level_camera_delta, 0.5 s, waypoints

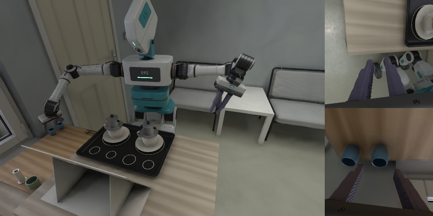R -833 694 960, -50 81 30, -51 0 -86, 64. L 253 434 705, -33 94 6, -93 -34 16, 24. Base. Camera 1438, -1 50 86, 100 3 0

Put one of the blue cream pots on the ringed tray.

R489545508500500501500 L500500500 B500500500
